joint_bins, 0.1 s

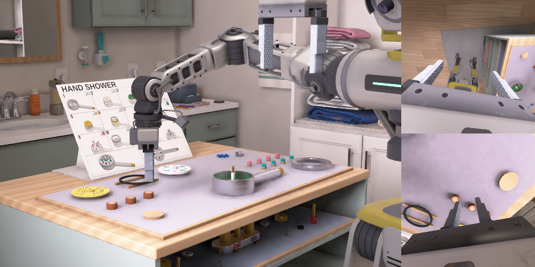R joints -30 104 11 95 -79 71 39, 377 -489 80, -1 0 -100, 50 87 0, 33. L joints 138 16 -107 80 135 -97 61, 401 44 378, 0 0 -100, 0 -100 0, 110. Torso joints 470. Base. Camera 1066 803 442, -54 -83 -18, -84 54 0

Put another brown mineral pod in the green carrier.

117 140 129 120 140 120 124 84 128 128 128 128 128 128 128 255 128 128 128 128
